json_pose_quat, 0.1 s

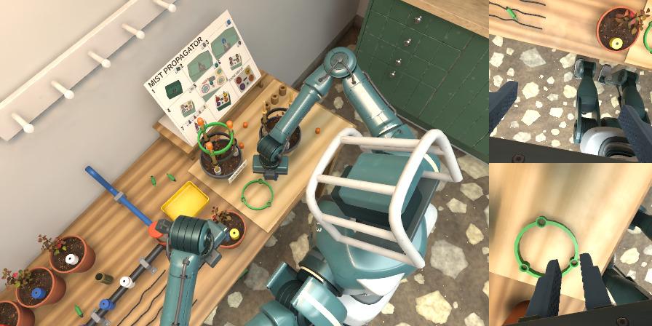R 365 -67 142, -1 -1 -100, -82 -57 1, 22. L 280 280 422, 0 0 -100, 0 -100 0, 110. Base. Camera 65 314 1258, 33 -29 -90, -77 -64 -7
{"right": {"position": [0.365, -0.067, 0.142], "rotation": [0.006, 0.886, -0.463, -0.001], "gripper": 0.022}, "left": {"position": [0.280, 0.280, 0.422], "rotation": [0.000, 1.000, 0.001, 0.000], "gripper": 0.110}, "base": [0.000, 0.000, 0.000]}

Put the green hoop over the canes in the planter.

{"right": {"position": [0.346, -0.049, 0.103], "rotation": [0.004, 0.905, -0.425, -0.001]}, "left": {"position": [0.280, 0.280, 0.423]}}
